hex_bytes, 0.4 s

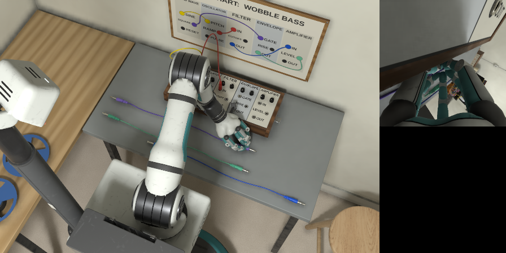R 163 1526 747, 60 70 -40, 13 -58 -81, 10, tips 0 -13 147, 13 -4 147, 8 11 147, -7 11 147, -18 2 148. Base. Camera 2347, -3 88 48, 100 3 0

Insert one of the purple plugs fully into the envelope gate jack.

800800800800800800FFF8008EF7766E28627387567057358AF70973093085B72C800800800
